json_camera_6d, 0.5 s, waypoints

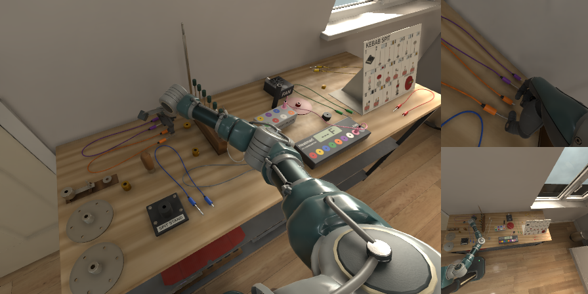R -212 -73 807, 1 65 76, -59 -61 53, 15, tips 17 26 107, 17 68 108, 6 43 74, -10 40 66, -21 39 59. Base. Camera 594, 0 -65 -76
{"arm": {"position": [-0.212, -0.073, 0.807], "rotation": [-0.806, 0.451, -0.383, -0.592, -0.606, 0.531], "gripper": 0.015, "thumb": [0.017, 0.026, 0.107], "index": [0.017, 0.068, 0.108], "middle": [0.006, 0.043, 0.074], "ring": [-0.010, 0.040, 0.066], "little": [-0.021, 0.039, 0.059]}, "base": [0.000, 0.000, 0.000]}

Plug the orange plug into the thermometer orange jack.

{"arm": {"position": [-0.229, -0.067, 0.826], "rotation": [-0.850, 0.403, -0.340, -0.527, -0.641, 0.558], "gripper": 0.016, "thumb": [0.017, 0.026, 0.107], "index": [0.017, 0.068, 0.108], "middle": [0.006, 0.044, 0.074], "ring": [-0.010, 0.040, 0.066], "little": [-0.021, 0.039, 0.059]}, "base": [0.000, 0.000, 0.000]}
